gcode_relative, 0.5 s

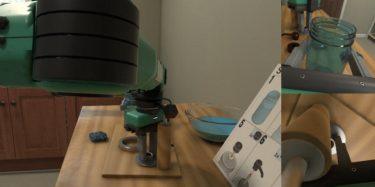R 568 -245 29, 0 0 -100, -95 -30 0, 26. L 626 -19 86, -61 -79 -11, -79 61 0, 76. Base. Camera 295 -799 343, 40 89 -24, 91 -41 1

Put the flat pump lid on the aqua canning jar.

T1 G91 G1 X-22.5 Y37.5 Z48.5 A-0.1 B-0.4 C10.2 S0.0
T2 G91 G1 X0.0 Y0.0 Z0.0 A0.0 B0.0 C0.0 S65.7
